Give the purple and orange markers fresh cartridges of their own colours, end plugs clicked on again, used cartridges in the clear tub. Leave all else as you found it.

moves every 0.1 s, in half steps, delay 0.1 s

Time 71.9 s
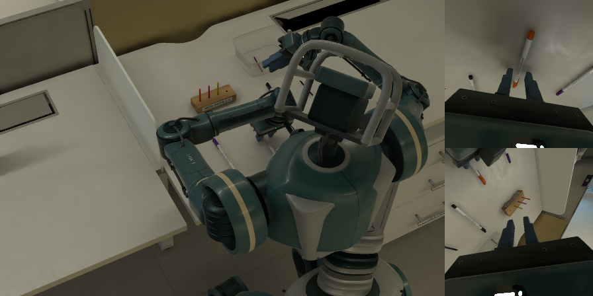C549 R534824601426567510433429479020e632831575 L533865575484594531411500454027e474816527

L500510500
L500508500
L500508500
L500508500
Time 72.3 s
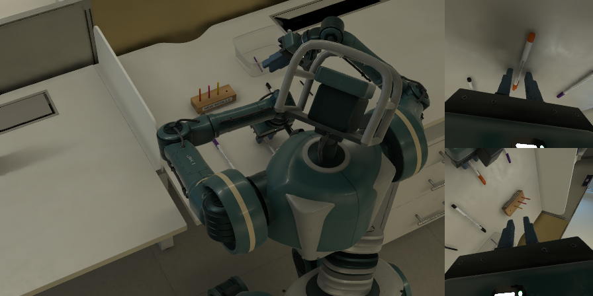C549 R534824601426567510433429479020e632831575 L533867575484594531411500454026e474817526

L500500500
L500500500500500500503
hold
hold
hold
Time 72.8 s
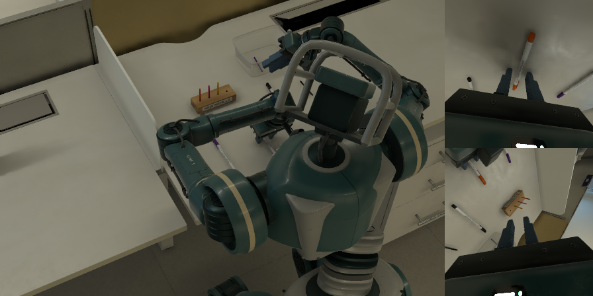C549 R534824601426567510433429479020e632831575 L533867575484594532411500454029e474817526

hold
L500500500500500500471
hold
hold
hold
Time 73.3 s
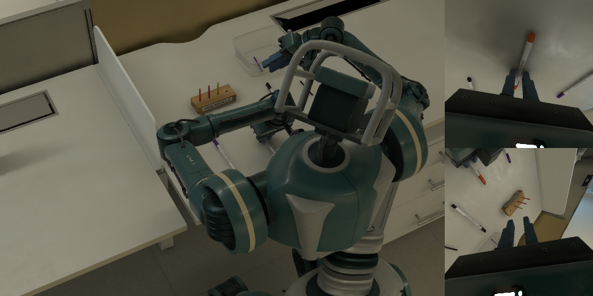C549 R534824601426567510433429479020e632831575 L533867575484594532411500454009e474817526

hold
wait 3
L500496500
L498492501500498500500
L497476499499496498500
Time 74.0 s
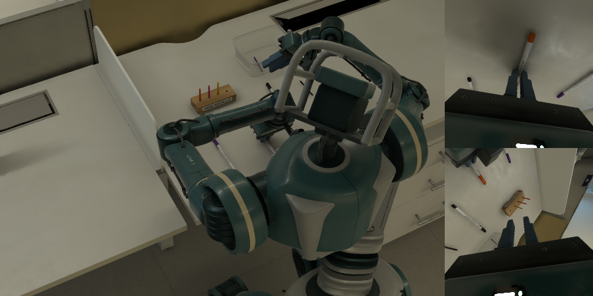C549 R534824601426567510433429479020e632831575 L533866575484594532411500454008e474816526

R499500498 L492464496498492494500
R494500487 L480458489494478487500
R490498474 L465462482490464480500
R482498455 L455468476487452473500
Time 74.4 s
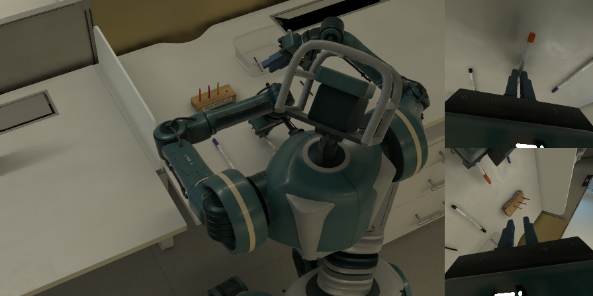C549 R533824599426567510433429479020e632831575 L530859573487595527417505444008e469815525

R475496441 L450474474486446469500
R470496432 L447476472485440465500e443520457
R472496429 L447476472485440465500e444516455
R472496429499502498500 L448474474485442467500
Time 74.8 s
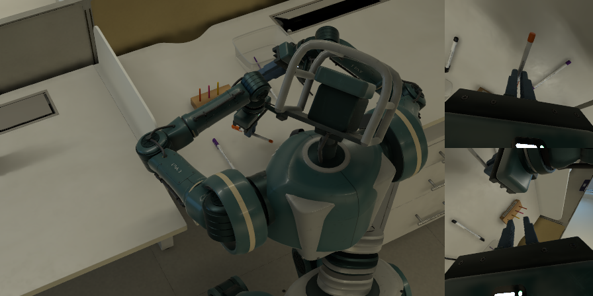C549 R528823587426567510433429479020e628832576 L520853567502599515449514415008e458819516

R470496430 L448474474484442467500
R470496430 L447474477483440466500
R470498432 L449474476485442465500
R469504441 L451474478485444467500
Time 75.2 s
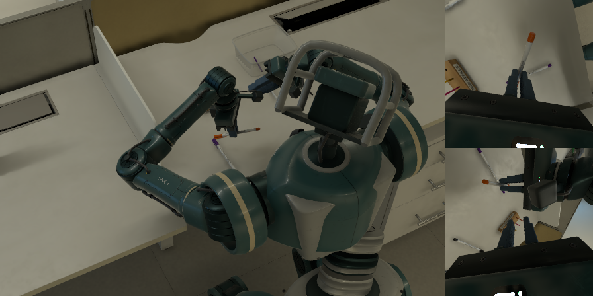C549 R522822571427567511432430480020e618832579 L508847562523597509493511401008e448824504

R469512453 L454476481487448471500
R470520470500500500500e463518495 L467482487489462478500
R474522483 L479488492493476485500
R484518495 L491496497498488492500
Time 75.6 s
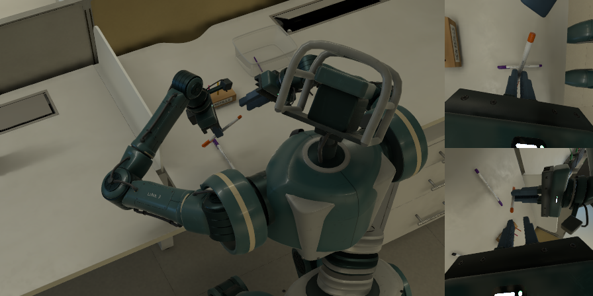C549 R516825563427567511432429479020e610835578 L500843558538592511527501404008e442826495

R493510498 L497500499499496498500
R497504499
hold
hold
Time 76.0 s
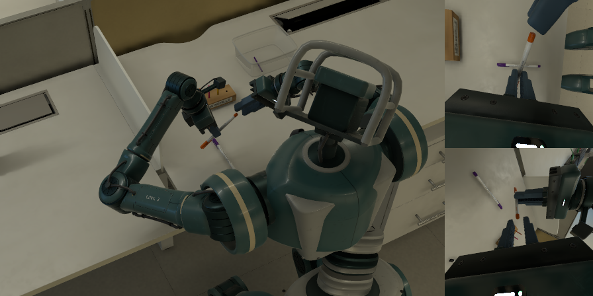C549 R514827562427567511432429480020e610836578 L499842558540591512530499405008e442826495

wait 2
R498502501
R494508502
R492512500501500502500
R491512499
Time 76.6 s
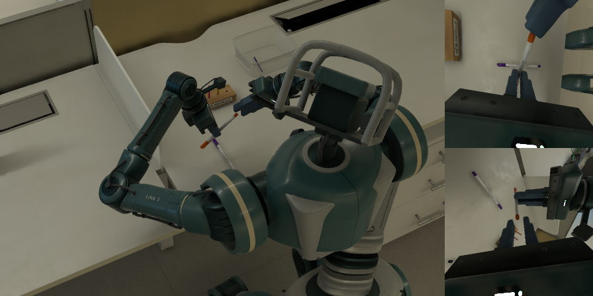C549 R513828562426567511433429479020e610837577 L499842558540591512530500405008e442826495

R493510498
R493508498
hold
hold
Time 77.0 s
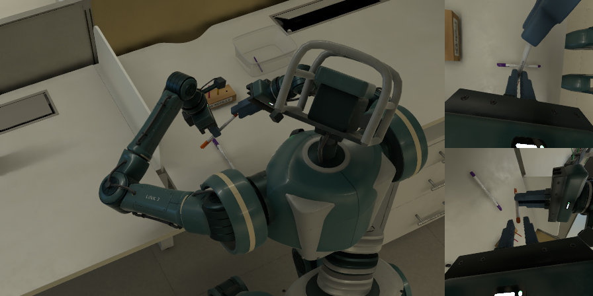C549 R512830562426567511433429479020e609838577 L499842558540591512530500405008e442826495

hold
R500500500498498501480
hold
R500500500500500500500
hold
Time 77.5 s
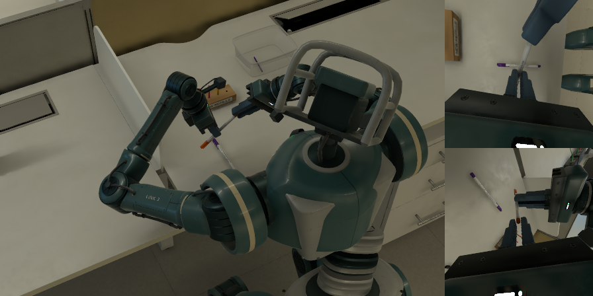C549 R512830562426567510433429479008e610838577 L499842558540591512530500405008e442826495

R500500500
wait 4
R503498501
R509492503
R516486505
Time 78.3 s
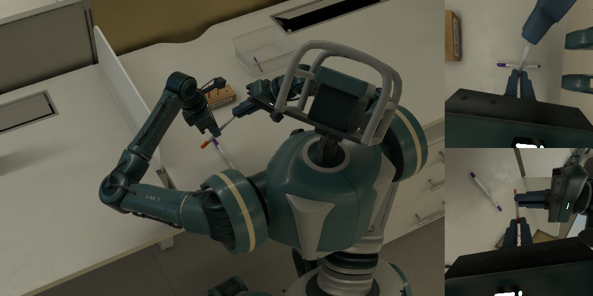C549 R512829562426567510433429479008e610838577 L500842558540591512530500405008e442826495

R528482510503498495500
R538492515505496488500
R552520526513490475500
R563552535520484462500
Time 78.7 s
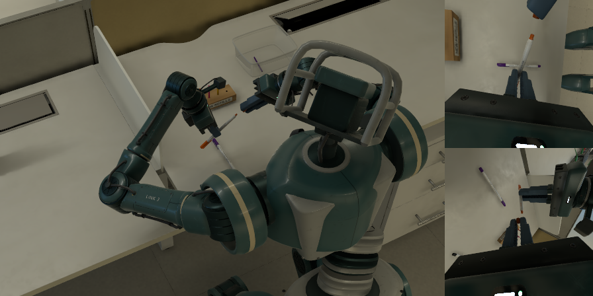C549 R520829565432572511428436474008e615833579 L499842558540591512530500405008e442826495

R572576543522480451500
R577586545525478446500e538480501
R577588545526476444500e529488499
R574590544525478446500
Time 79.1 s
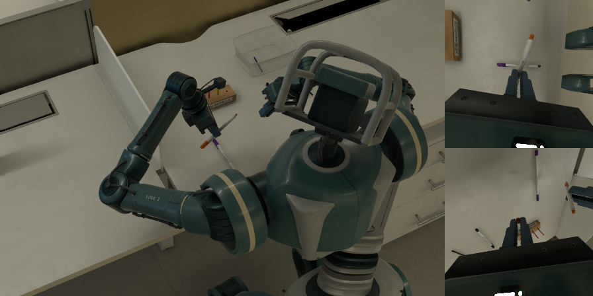C549 R536846575460590517417472452008e624829579 L499842558540591512530500405008e442826495

R560584538522482456500
R544576528517488467500
R524562516509494481500
R510546505
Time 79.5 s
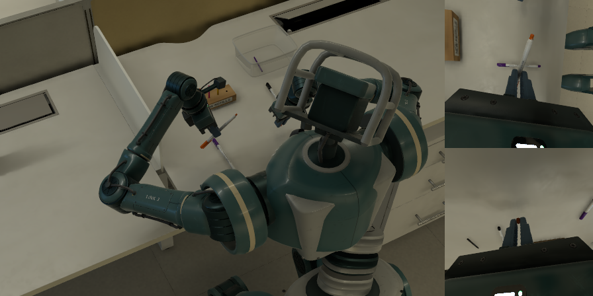C549 R546862581482595525418500442008e628830577 L499842558539591512530500405008e442826495

R503528501
R500514500500500500500
hold
hold
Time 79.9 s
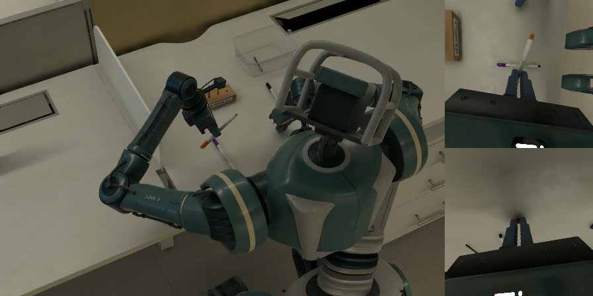C549 R546866581482595526418500442008e628831577 L499842558540591512530500405008e442826495

hold
R500500500
R497504499501498502500
R499506498
R499508498
R500508500
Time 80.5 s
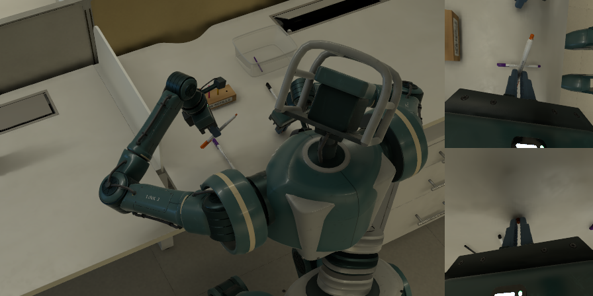C549 R546867581481595526419500442008e629831576 L499842558540591512530500405008e442826495

R500508500
R500500500
hold
hold
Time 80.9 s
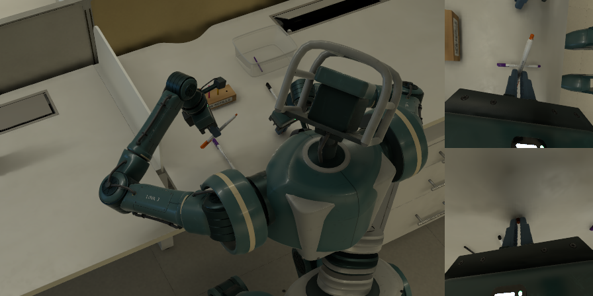C549 R546867581481595526419500442008e629831576 L499842558540591512530500405008e442826495

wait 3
R500500500500500500510
R500500500500500500508
hold
hold
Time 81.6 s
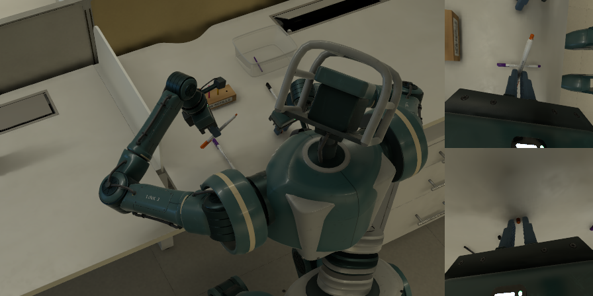C549 R546867581481595526419500442016e629831576 L499842558540591512530500405008e442826495

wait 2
R500496500
R500490500
R495474497499502503500
R489454493496504508500
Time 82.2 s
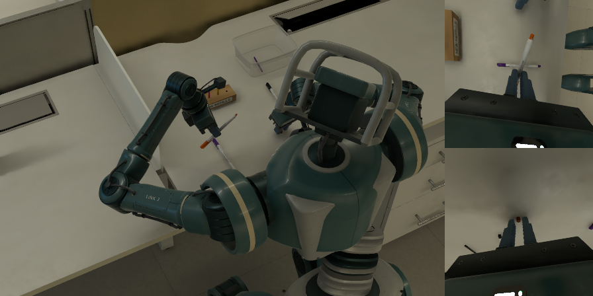C549 R545865580481595525418499442016e628830577 L499842558539591512530500405008e442826495

R472430484492510521500
R453414471484516536500
R438406461479520546500
R429400455475524554500
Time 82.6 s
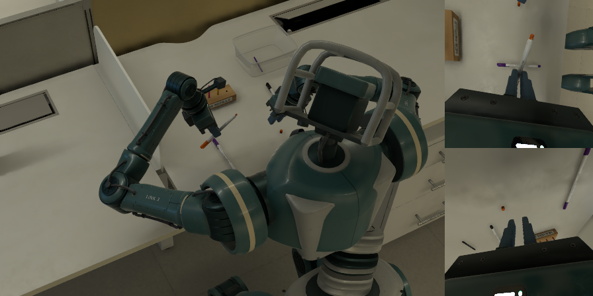C549 R536848575462590519416474452016e625829579 L499842558540591512530500405008e442826495

R427398454474524556500
R427404456474524556500e458524499
R432424463479520548500e453528496
R440452468484516536500
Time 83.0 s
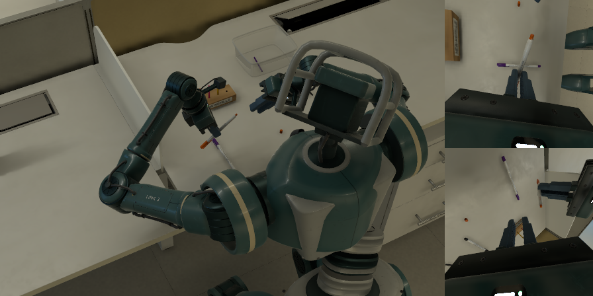C549 R521828566432572513427436474016e616833579 L499842558539591512530499405008e442826495

R456484478491508519500
R469508487497504509500
R482514495
R491510499
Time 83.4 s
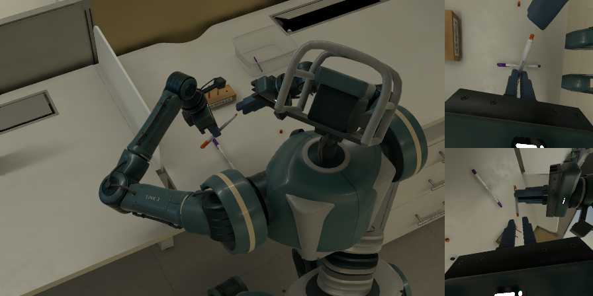C549 R514827562426566513433429480016e611836578 L499842558539591512530500405008e442826495

hold
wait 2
R500502500
R497502499
R493506498
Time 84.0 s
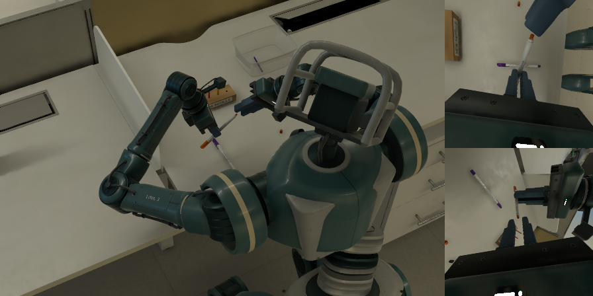C549 R514828562426566513433429480016e611836578 L499842558540591512530500405008e442826495

R491508497
R492508496
hold
hold
